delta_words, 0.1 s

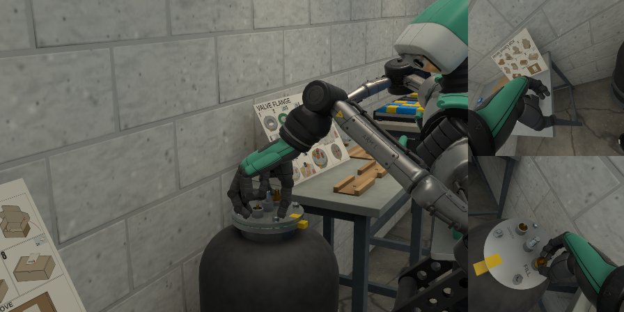R 108 497 1486, 0 100 0, -100 0 -3, 16, tips 15 31 124, 24 62 125, 7 62 125, -10 40 66, -21 39 59. L 42 336 897, 1 100 1, 98 -1 -21, 44, tips 15 -17 125, 24 -76 125, 6 -77 125, -10 -40 66, -22 -39 60. Base. Camera 567, -1 26 97, 100 3 0

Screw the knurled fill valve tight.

R right 0 tipaway 0 close 8t500504500i500495500m500495500r500500500l500500500 L right 0 close 1t500500500r500500500l500500499 B500500500
